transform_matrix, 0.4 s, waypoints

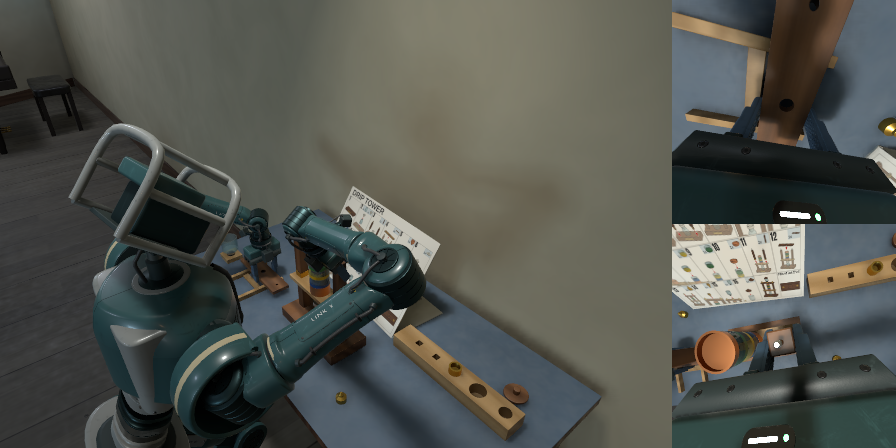R 428 -10 256, 50 1 -87, 2 -100 0, 26. L 412 386 23, 0 0 -100, 100 -1 0, 58. Base. Camera -98 -717 924, 51 69 -51, 80 -60 -3
right matrix: 0.865 0.018 0.501 0.428 0.017 -1.000 0.006 -0.010 0.501 0.003 -0.865 0.256; gripper: 0.026
left matrix: 0.010 1.000 0.000 0.412 1.000 -0.010 0.004 0.386 0.004 0.000 -1.000 0.023; gripper: 0.058
base: 0.000 0.000 0.000

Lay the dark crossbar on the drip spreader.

right matrix: 0.869 0.018 0.495 0.428 0.017 -1.000 0.006 -0.010 0.495 0.003 -0.869 0.256; gripper: 0.040
left matrix: 0.014 1.000 -0.005 0.413 1.000 -0.014 0.002 0.386 0.002 -0.005 -1.000 0.023; gripper: 0.048
